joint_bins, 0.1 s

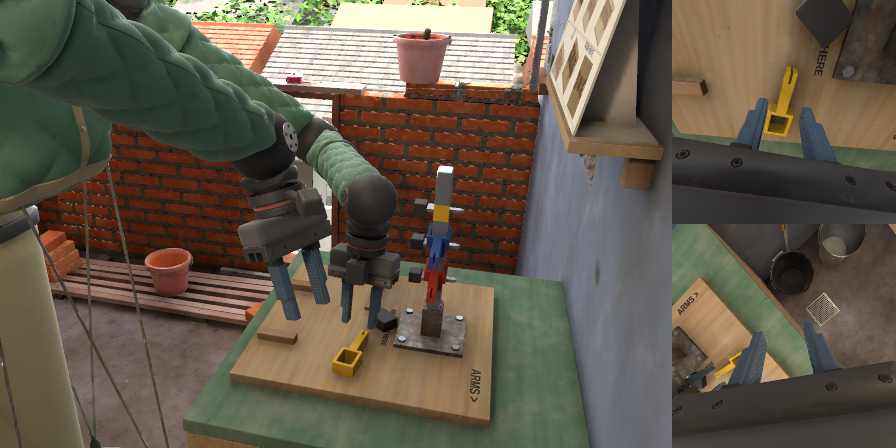R joints 108 31 -126 123 66 -68 -63, 676 -94 242, 35 -13 -93, -34 -94 0, 42. L joints 40 39 -57 111 -122 91 149, 665 126 83, 0 -16 -99, 100 1 0, 36. Torso joints 838. Camera 969 -678 652, -36 83 -42, 92 40 1

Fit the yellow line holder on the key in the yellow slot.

128 128 128 128 128 128 128 98 128 128 128 128 128 127 128 84 128
